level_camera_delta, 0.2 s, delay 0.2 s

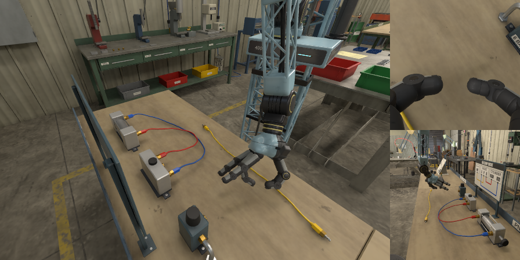R 208 501 361, -20 82 -54, -98 -19 8, 32, tips 0 -29 158, 30 122 159, 0 27 160, -30 125 157. Base. Camera 1439, 0 60 80, 100 1 0

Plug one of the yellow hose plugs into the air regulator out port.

R583505458506467497501t500499500i500503497m500499500r500499501 B500500500
